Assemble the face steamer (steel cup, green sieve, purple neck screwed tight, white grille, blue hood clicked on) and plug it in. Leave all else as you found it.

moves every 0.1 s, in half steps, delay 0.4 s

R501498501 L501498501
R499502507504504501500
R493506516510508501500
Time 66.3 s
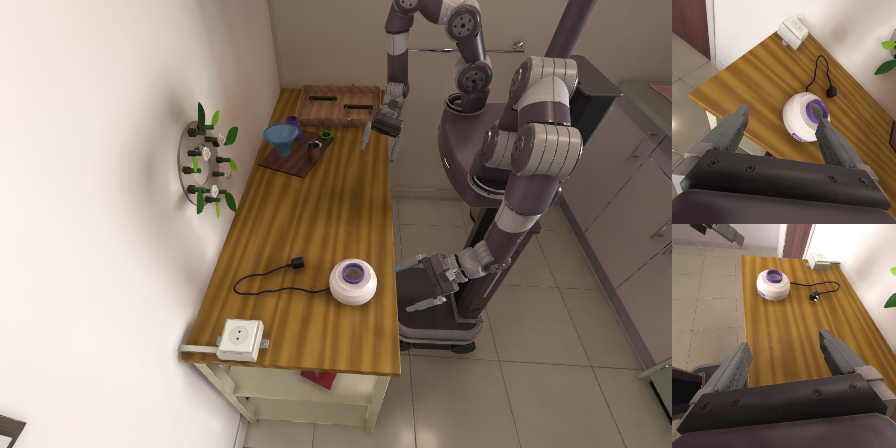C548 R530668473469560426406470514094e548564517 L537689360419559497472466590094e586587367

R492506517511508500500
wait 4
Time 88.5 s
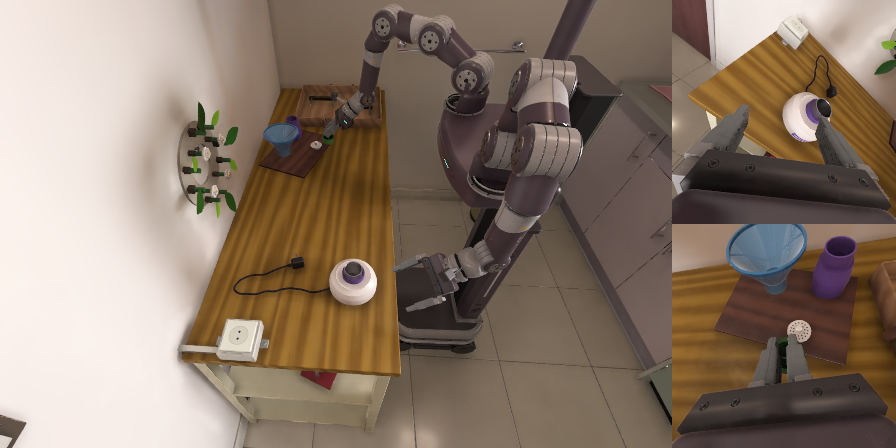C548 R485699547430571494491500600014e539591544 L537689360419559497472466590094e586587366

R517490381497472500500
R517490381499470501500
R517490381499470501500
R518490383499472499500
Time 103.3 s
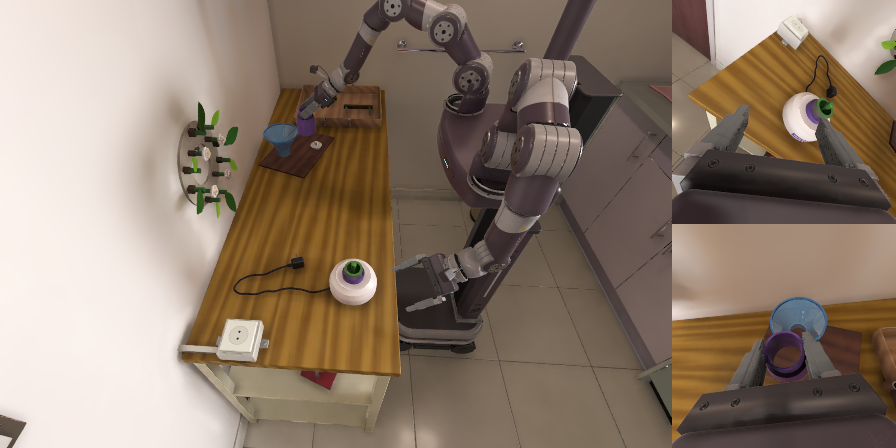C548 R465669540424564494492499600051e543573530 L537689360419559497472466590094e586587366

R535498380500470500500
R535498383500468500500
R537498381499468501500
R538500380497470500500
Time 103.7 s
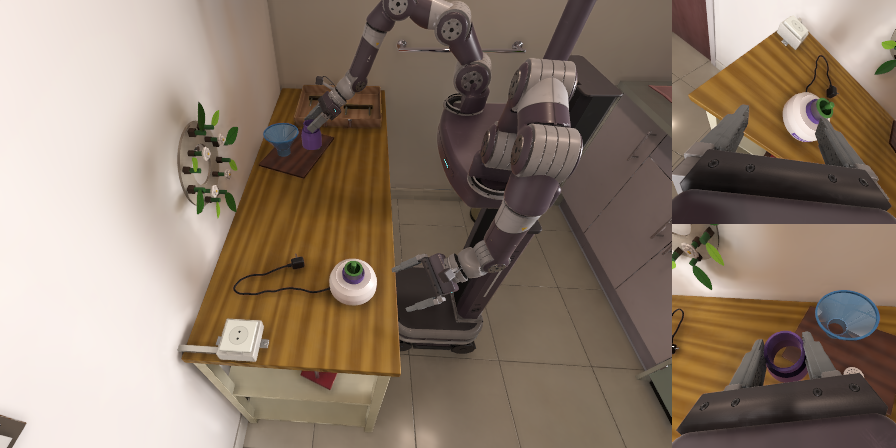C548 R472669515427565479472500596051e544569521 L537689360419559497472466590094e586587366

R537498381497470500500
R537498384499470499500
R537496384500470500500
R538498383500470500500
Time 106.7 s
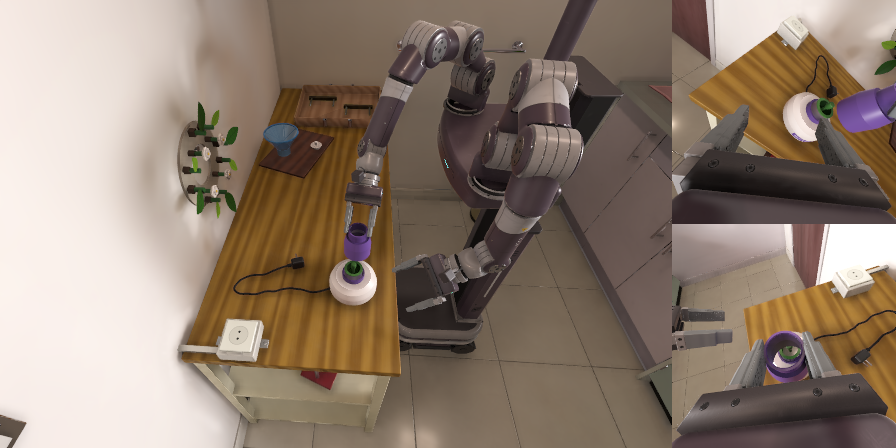C548 R511672390483564425403500522051e550579461 L537689360419559497472466590094e586587366

R497518483
R499524496
R501530501
R500534503
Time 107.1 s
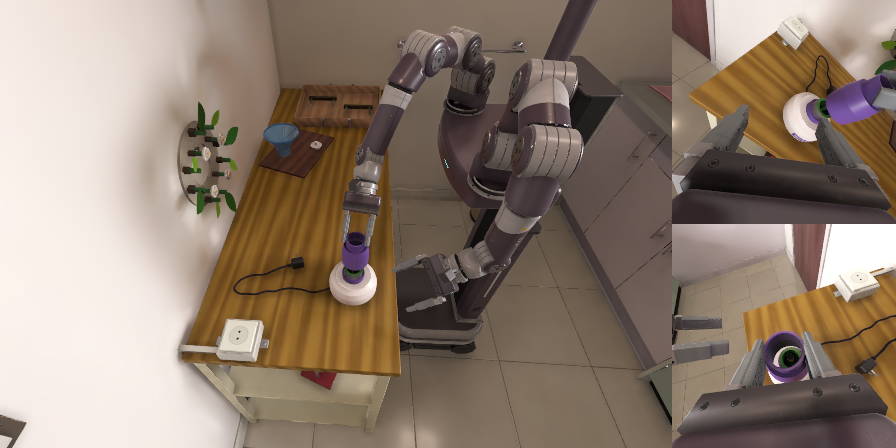C548 R509675384483565426402500522051e550584457 L537689360419559497472466590094e586587366

R503534503
R503530503
R503520503
R501510501
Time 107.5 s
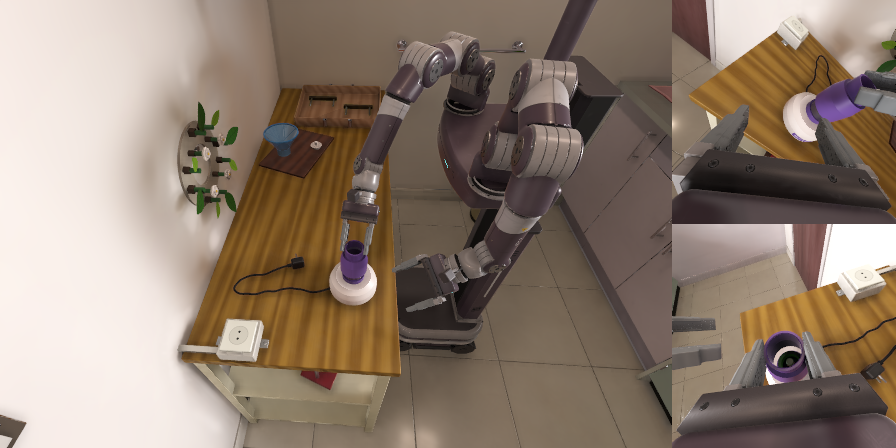C548 R508680382483564425402500522051e549590456 L537689360419559497472466590094e586587366

R503504503
hold
hold
hold
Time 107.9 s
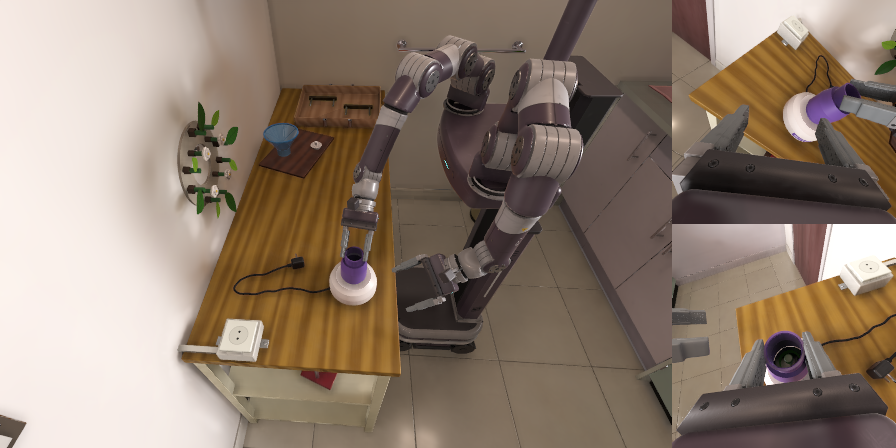C548 R508686382483564425402500522051e548594455 L537689360419559497472466590094e586587366

R501498501503500500518
hold
hold
hold
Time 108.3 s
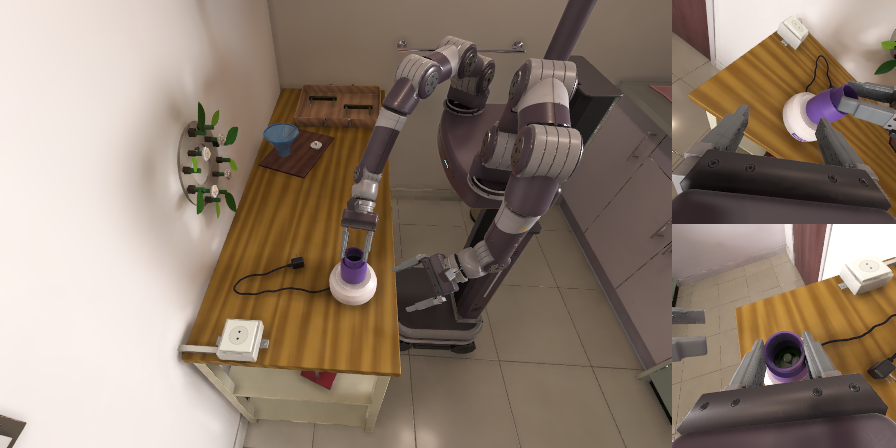C548 R508687382483564425403500522051e548594455 L537689360419559497472466590094e586587366

hold
R503498503
hold
hold
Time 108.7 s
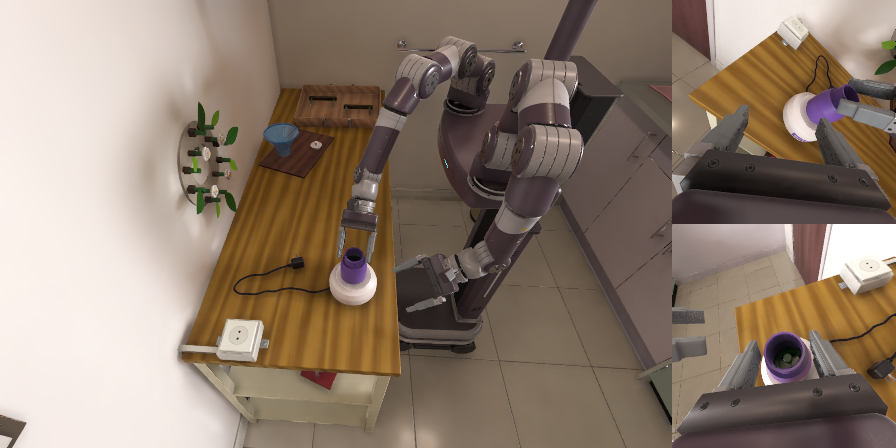C548 R508687382483565426403500522069e548594455 L537689360419559497472466590094e586587366

hold
hold
R503498503
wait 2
R503492508 L499492504504494496500
R506488517 L493484507508484489476
R510484530 L486470511517470477500
R513488541497502500491 L480458517525458466500
R517504548496506501500 L472454525533448459500
R518524550494510503500 L467456530533442456500
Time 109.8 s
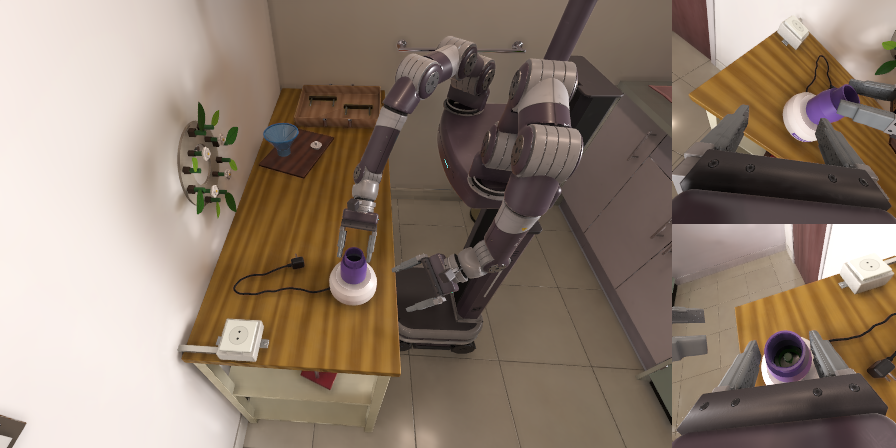C548 R509686383483565426403500522069e548592456 L536689360420560496469465588091e584584368

R516532535494510500500 L472468528523452463500
R511532520494508500500 L477484520510468473500e470470544
R510530513496506501500 L482494513501478479500e477488531
R508528511497504503500 L482496518503480480500
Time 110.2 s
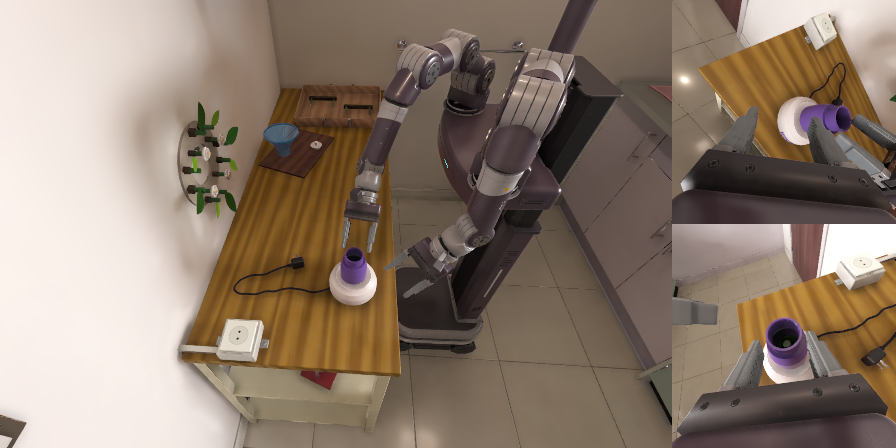C548 R511686392480563425403500525060e548590459 L531681364440579487435461565070e574565385

R507528516497506503500 L480494528506480480500
R507530513496506501500 L472494531503470475500
R507538507496506501500 L455494537503456466500
R503532497496506501500 L445490535504442462500
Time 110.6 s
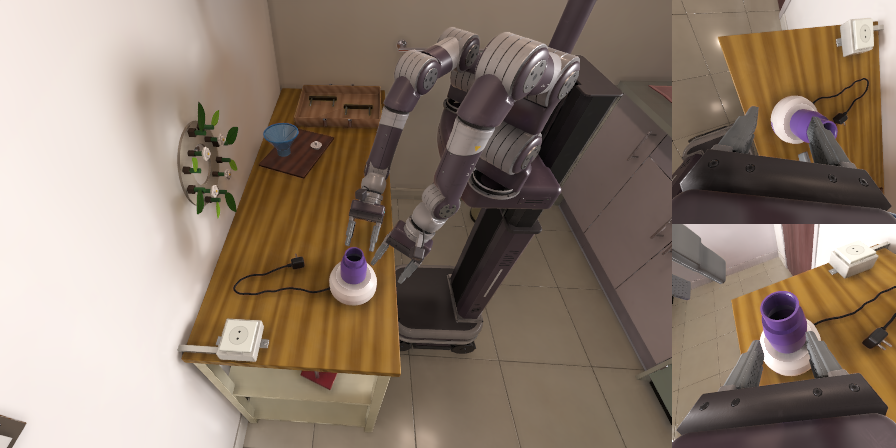C548 R513693396476560424405500531060e548595459 L526678368461590481415472544070e570561394

R496520490 L439492547523438472500
L449500548533446484500
R500502497 L460504540531456492500
L479508527523472497500
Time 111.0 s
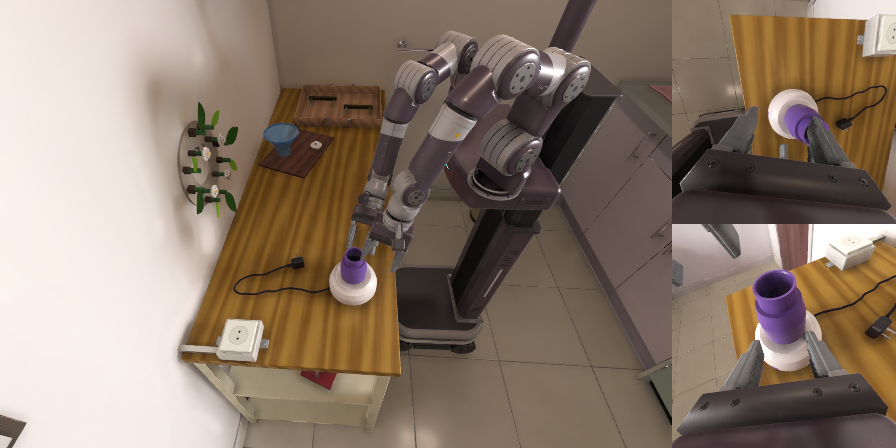C548 R514700397472558424406500534060e548603458 L518676375484596479403489520070e566568402

R506496503 L494512514511486500500
L501510504
hold
hold
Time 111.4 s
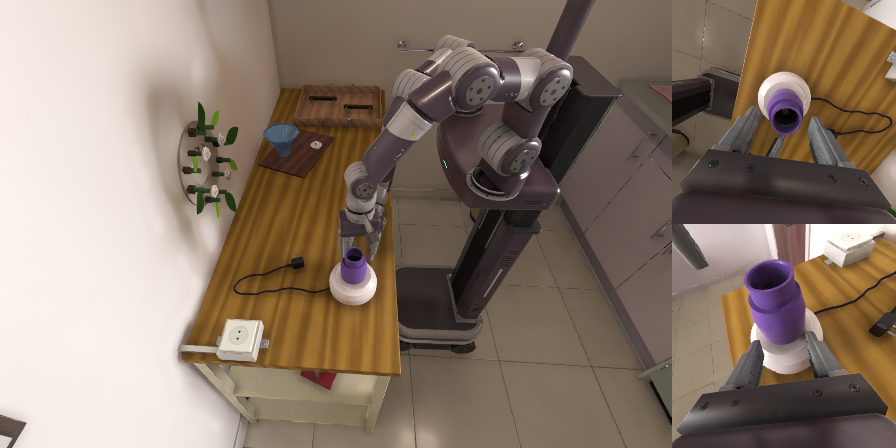C548 R513702396471558424406500535060e548604457 L508677383500600497401500484070e555571399

hold
hold
hold
hold
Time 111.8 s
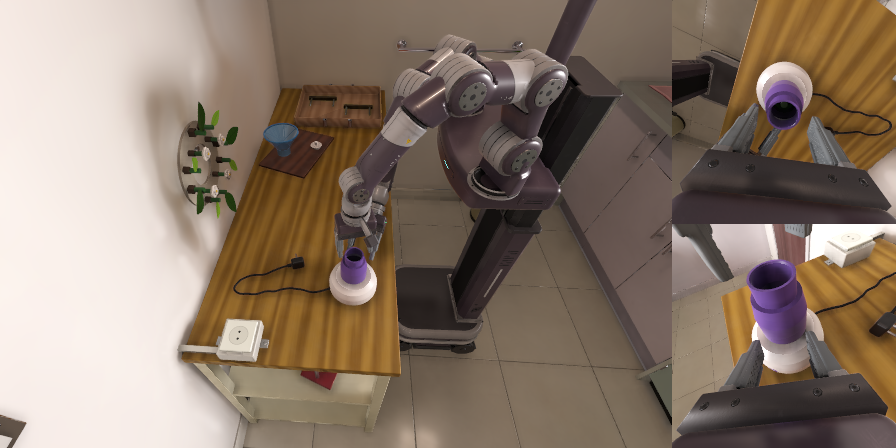C548 R513702396471558423406500535060e548604457 L507679384500600499402500481070e554572399

L506496503
hold
hold
hold
R501504499 L500502506
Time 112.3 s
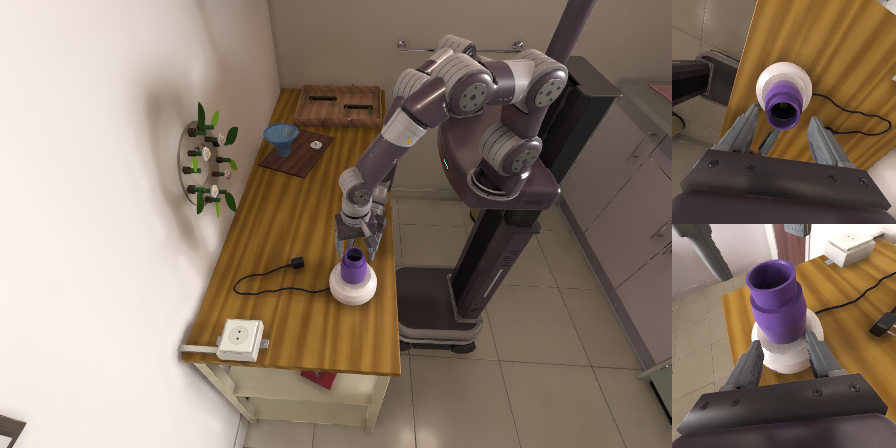C548 R513702396471558423406500535060e548604457 L507679384500600499402500481070e554572399

R500510497 L499506510503494500500
R499518496 L499508507503470500500
R497524494 L500508503500442500500
R499524496 L501506501499414499500
R501518499 L503508503499396499500
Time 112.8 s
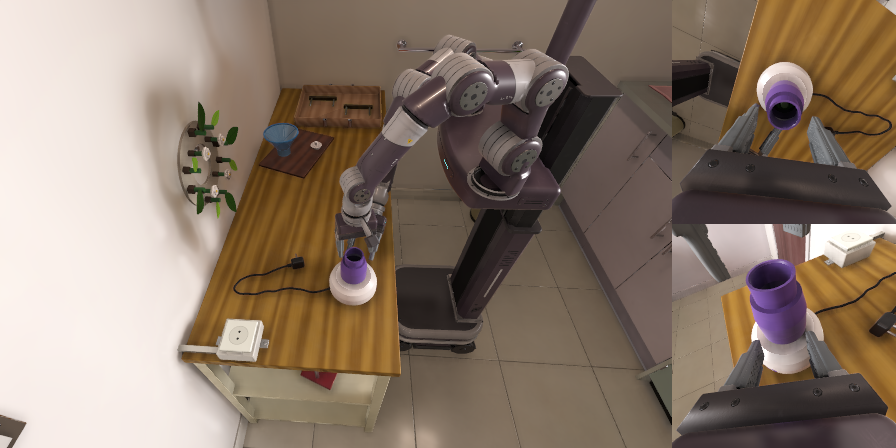C548 R513703395471558424406500535060e548605457 L507679385500600500402500480070e554573399

R503512500 L503508503499386499500
R504514501 L503510503497384500500
L500510500499386501500
L500510500500388500500
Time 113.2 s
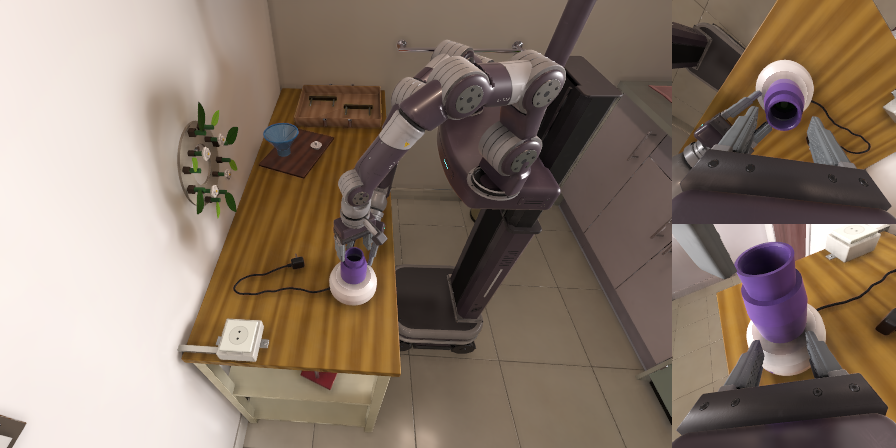C548 R512707394471557423406500535060e547610456 L507681385500600501421501438070e553574399

L501510499500386500500
Re499508496 L500510500499384499500e500510500
L500510500499386499500
L500508500499386499500
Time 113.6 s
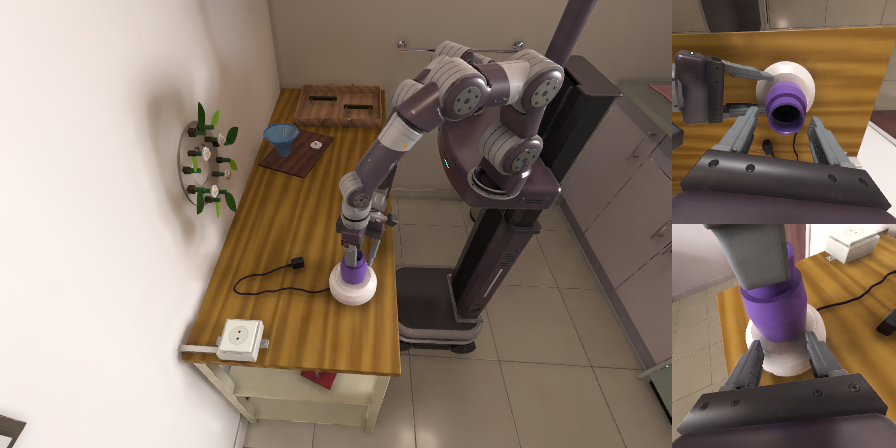C548 R512707394471556423406500535060e547611456 L507683386500600500492500400070e551575398

L500508500500386500500
L500510500500386500500
L500510500499400499500
L500506500499420499472
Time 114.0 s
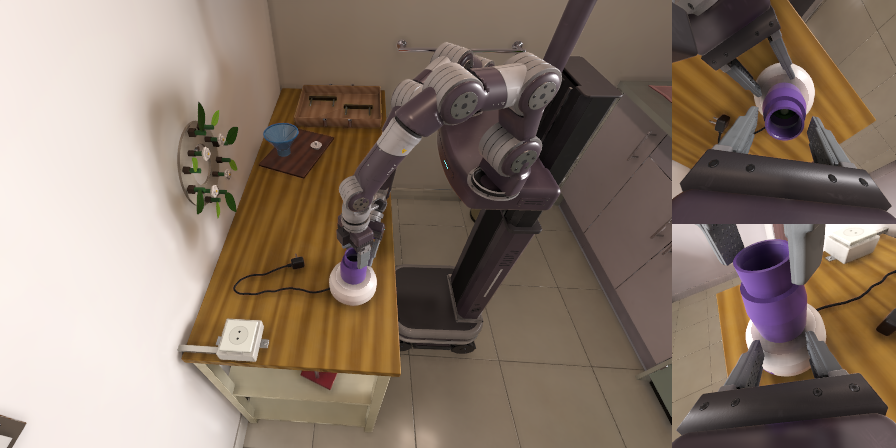C548 R512707394471556423406500535060e547610456 L507686385500600500567500426070e551577398

L501502501499454501500
hold
hold
hold
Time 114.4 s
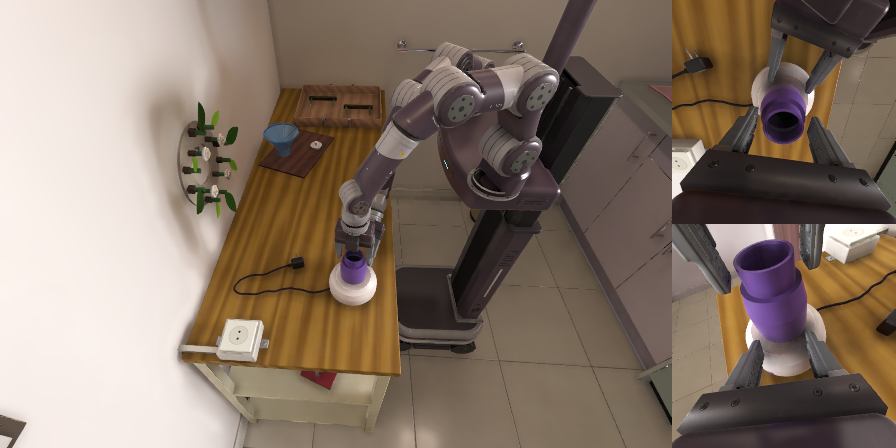C548 R512707394471556423406500535060e547610456 L507688385501600501600500492070e549578398

hold
L501500501500530500500
L501500501501562501500
L501500501501590501500
L501500501501604501500
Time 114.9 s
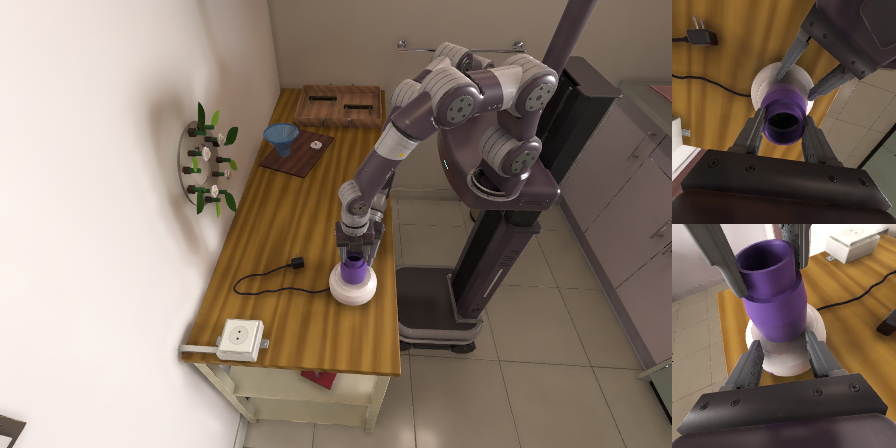C548 R512707394471556423406500535060e547610456 L507688385500600501600500506050e549578398

L501500501503610503500
L501500501503612503500
L500500503504614501500
L500500503504614501500
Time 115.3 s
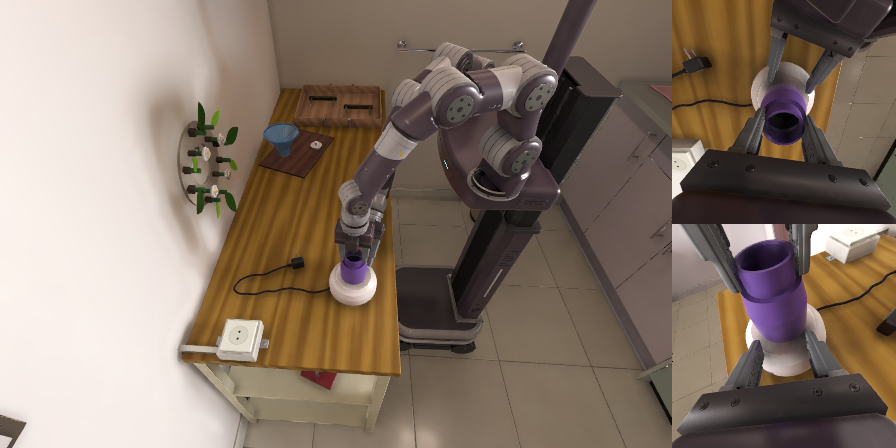C548 R512707394471556423406500535060e547610456 L507688385501600500587499451050e549578398

L499500504504612501500
L499500504506610500500
L499500504506612500500
L500502506507612499500
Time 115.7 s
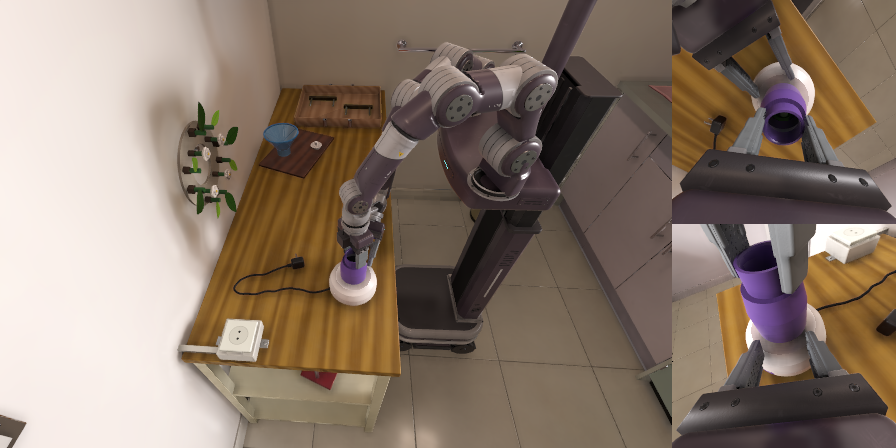C548 R512707394471556423406500535060e547610456 L507688385500600499533499406050e549577398

L499502507507612499500
L499502507506612497500
L500502508506612497500
L500502508506614497500
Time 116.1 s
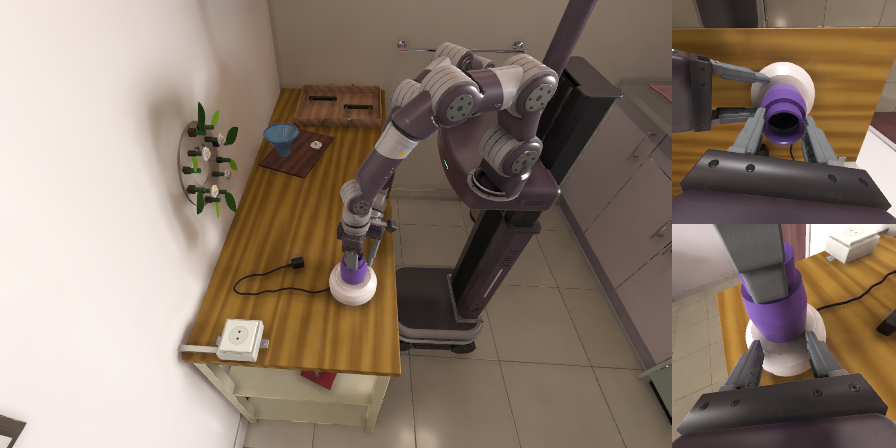C548 R512707394471556423406500535060e547610456 L507688385499600498455498411050e549577398

L503502508504612496500
L503502508504612496500
L503502508503610494500
L504502507503610494500
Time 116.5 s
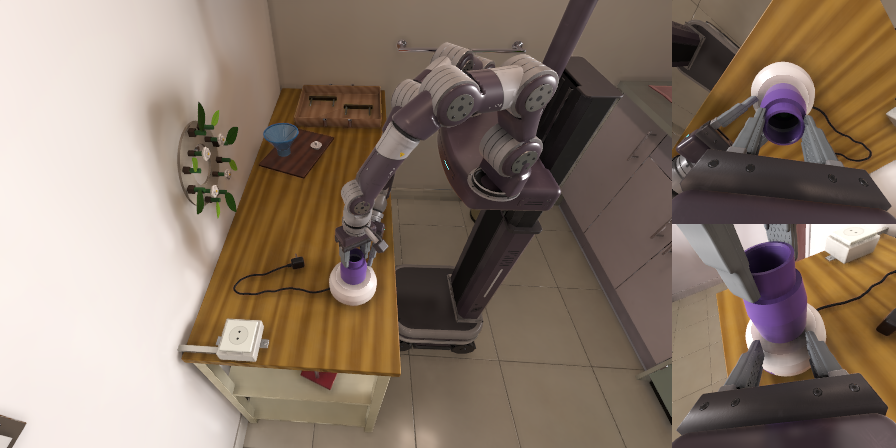C548 R512707394471556423407500536060e547610456 L507689384498600499402498481050e549577398

L504502507503592494500
L504502507503572494500
L507500507500546494500
L507500507500524494520
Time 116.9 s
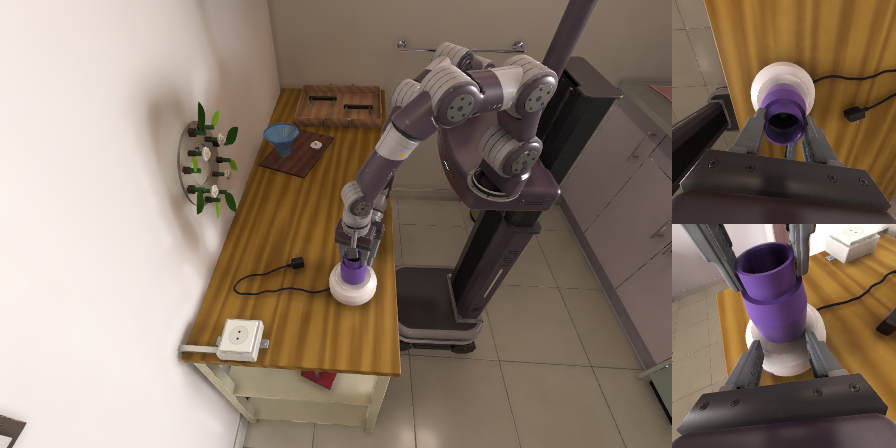C548 R512707394471556423407500536060e547610456 L506689385497600500418498557050e549577397

hold
hold
hold
hold
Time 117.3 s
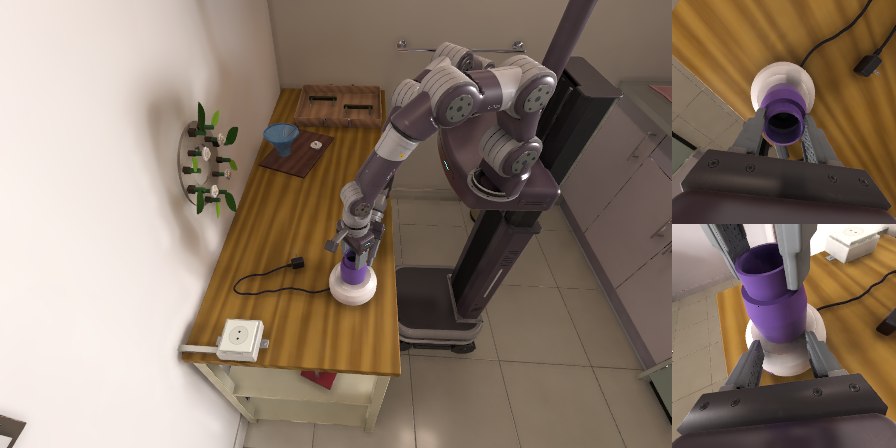C548 R512707394471556423407500536060e547610456 L506689385498600500445499583050e549577397

hold
L501498501500500497500
L500500500
L499500499501494499500
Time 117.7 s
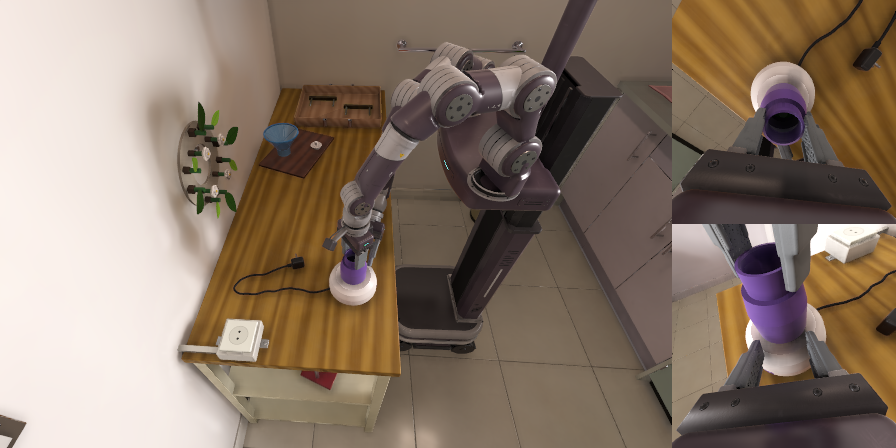C548 R512707394471556423407500535060e547610456 L507689385498600500446499584062e549577397

L500500500500470500500
L500500500500440500500
L501500501499414499500
L500498500499396499500
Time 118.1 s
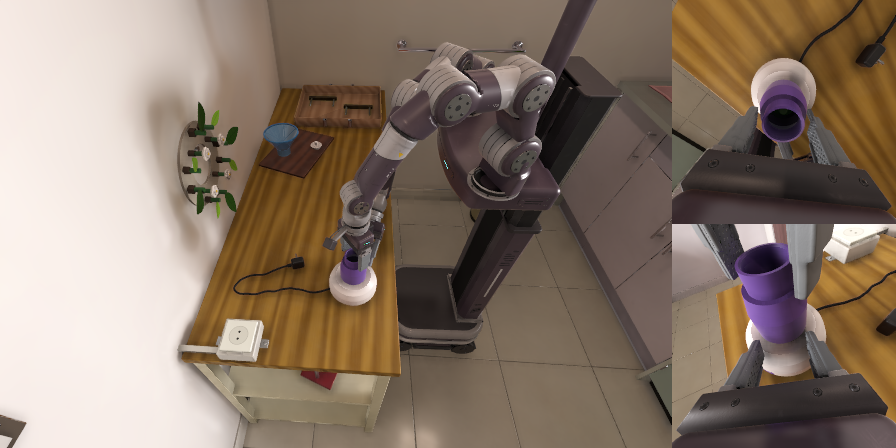C548 R512707394471556423407500536060e547610456 L507689386500600501444500583070e548577397

L500498500499388499500
L500500500500386500500
L501500499499386499500
L501498499499386499500
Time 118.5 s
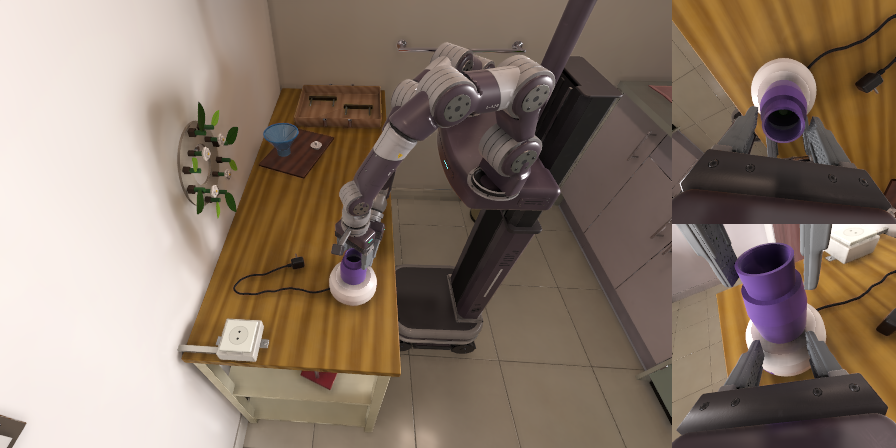C548 R512707394471556423407500536060e547610456 L507689386500600500413500550070e548577397

L500498500499386499500
L501500501499384499500
L501500501499384499500
L500500500499386499500
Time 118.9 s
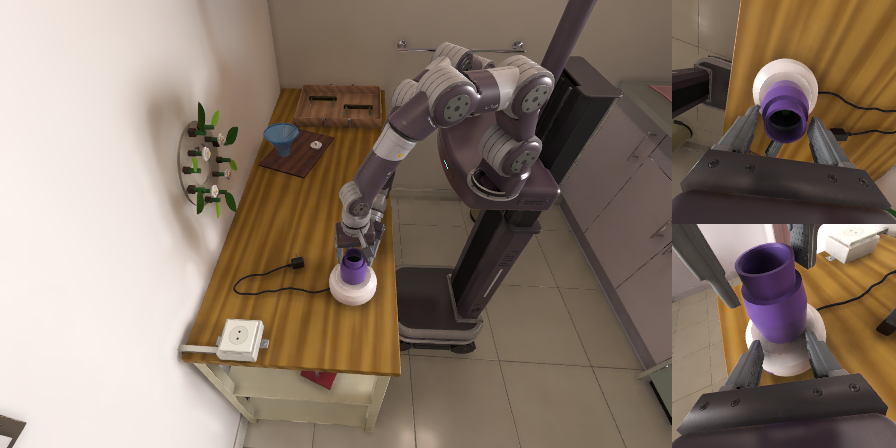C548 R512707394471556423407500536060e547610456 L507689385500600500404500471070e548577397

L500500500500388500500
L500500500500386500500
L500498500499386499500
L500498500499386499500
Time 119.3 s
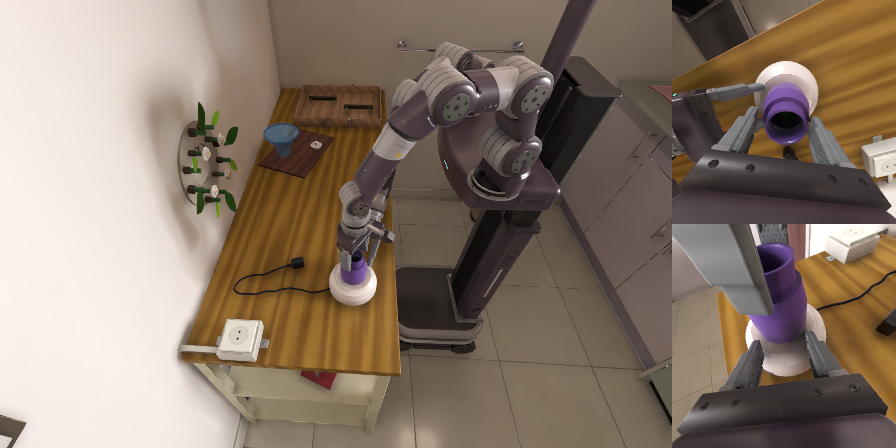C548 R512707394471556423407500536060e547610456 L507689386500600500457500410070e547577397

L501500501499384499500
L503500500499386499500
L501500499499386499500
L500500500500388500500
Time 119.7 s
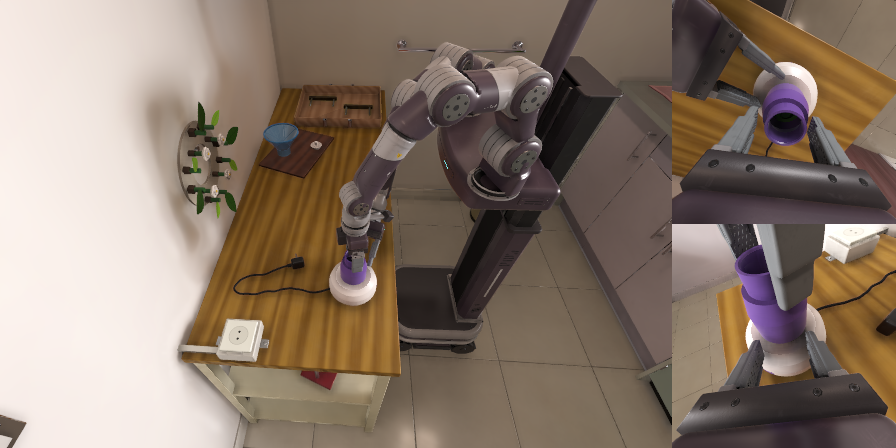C548 R512707394471556423407500536060e547610456 L507689385500600501545500411070e547576397

L500498500500402500500
L500498500500422500500
L500498500499454499500
hold
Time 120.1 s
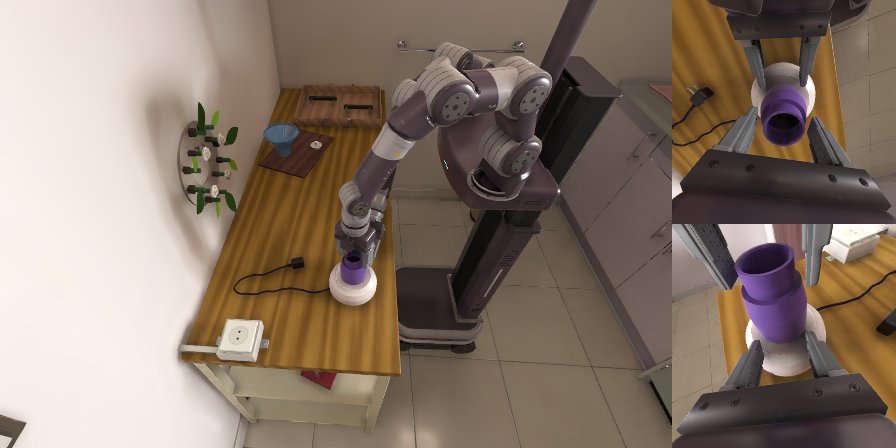C548 R512707394471556423407500536060e547610456 L507689385500600500593500463070e547576397

L500500500499498501500
L500500500499500501472
L500498500500500500500
L500498500
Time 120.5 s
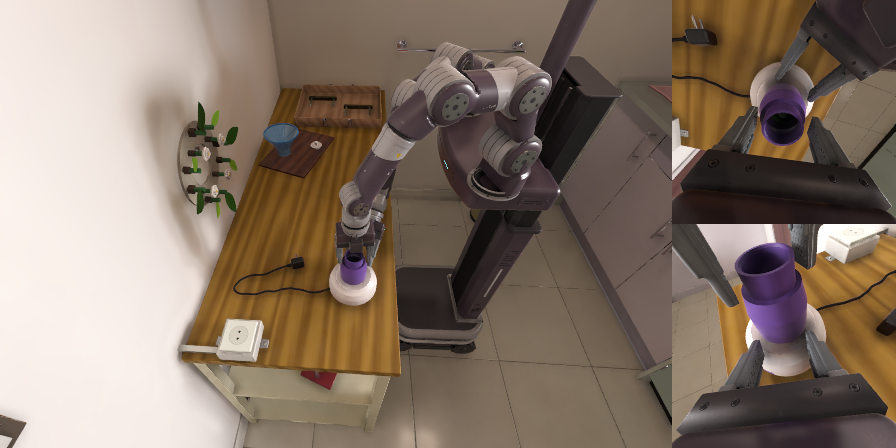C548 R512707394471556423407500536060e547610456 L507689385501600501600499509070e546576397

hold
hold
hold
L501498501501530501490
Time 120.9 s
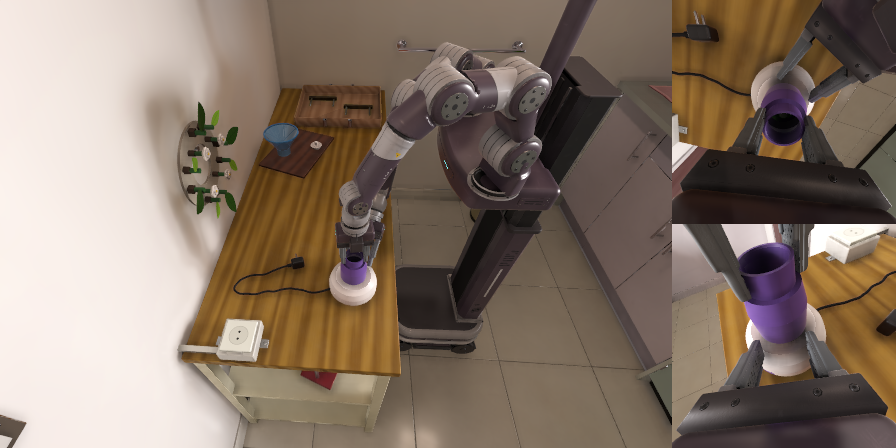C548 R512707394471556423406500535060e547610456 L507689385500600500600500509050e547576397

L501498501501562501500
L501500501501590501500
L501500501503604500500
L501500501503612500500
L500500503503614500500
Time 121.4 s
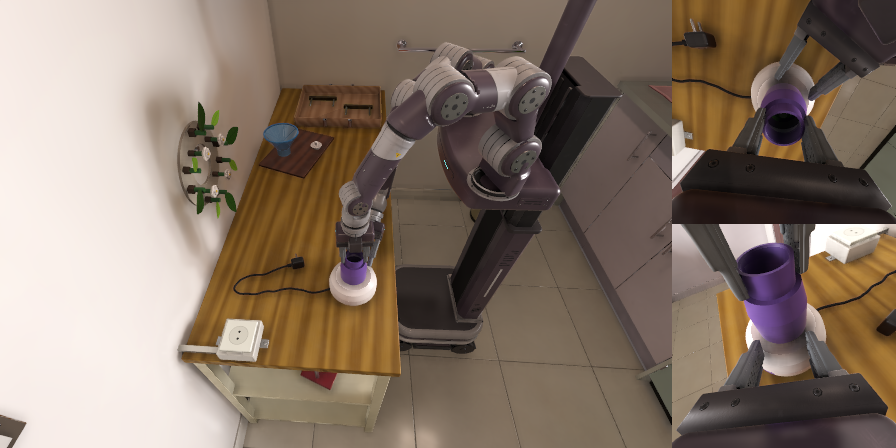C548 R512707394471556423406500535060e547610456 L507689385500600500599500488050e547576397

L500500503503614500500
L500500503506614500500
L499500504504614499500
L499500504504614499500
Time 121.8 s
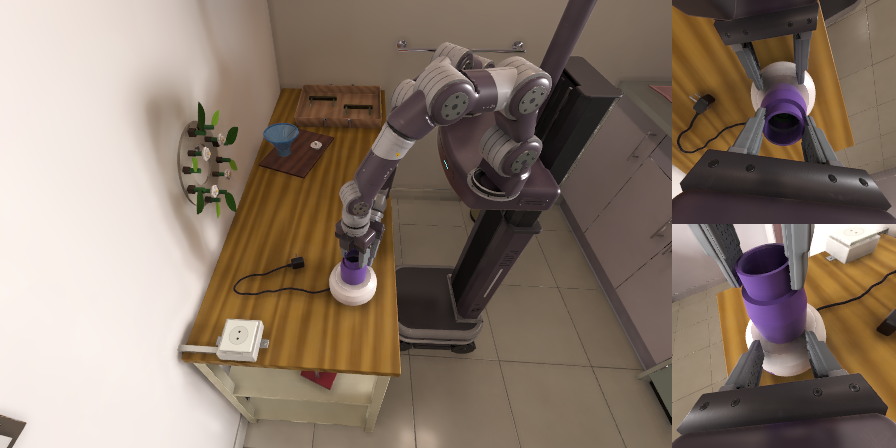C548 R512707394471556423406500535060e547610456 L507689385500600499555499416050e546576397

L499500504504614499500
L500500506504614499500
L499500507506612497500
L500500508506612497500
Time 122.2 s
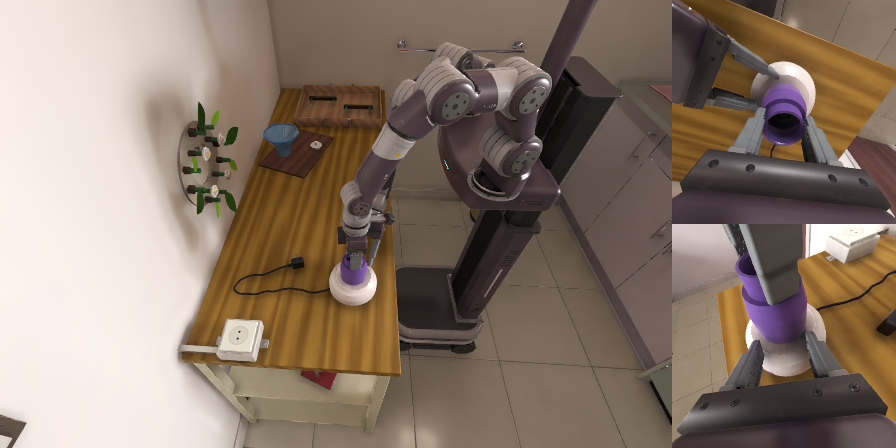C548 R512707394471556423407500536060e547610456 L507689385499600499486499401050e546576397

L500500508504612496500
L500500508504614496500
L503500508504614496500
L503500508504614496500
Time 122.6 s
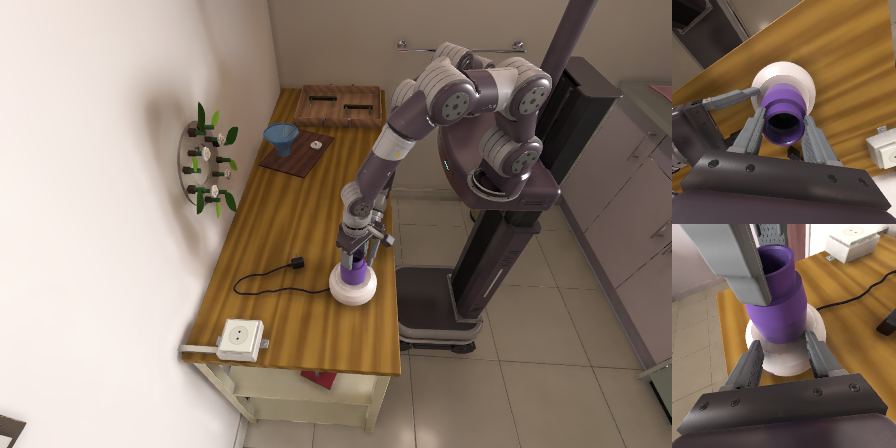C548 R512707394471556423407500536060e547610456 L507689384498600499413498451050e546576397

L503500508504612496500
L504500507503610494500
L504500507501594496500
L506500508501570496500
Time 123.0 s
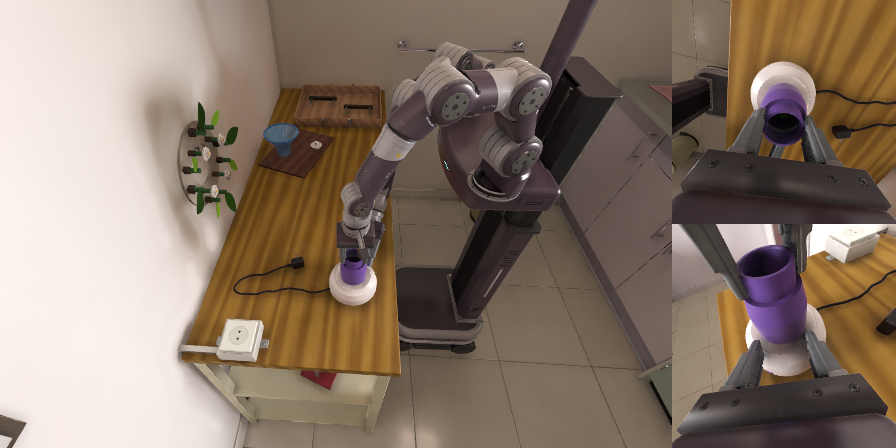C548 R512707394471556423407500536060e547610456 L507690384498600499402498520050e546576397

L506500506501546496500
L506500506501526496520
hold
hold
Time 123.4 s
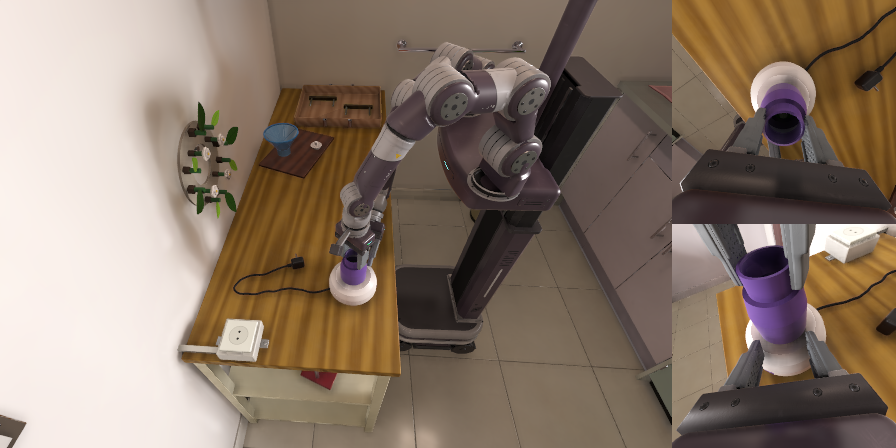C548 R512707394471556423407500536060e547610456 L506690385498600500439499580050e546576397

hold
L500500500501494499500
L500500500501472499500
L503500500500444500500
